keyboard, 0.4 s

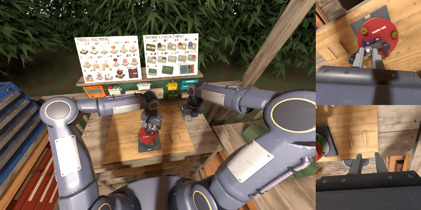R 185 509 390, 0 100 0, 99 0 13, 31. L -33 548 361, 0 100 0, -92 0 39, 20. Base. Camera 723, 0 70 71, 100 0 0

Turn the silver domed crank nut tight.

L> r1 z15
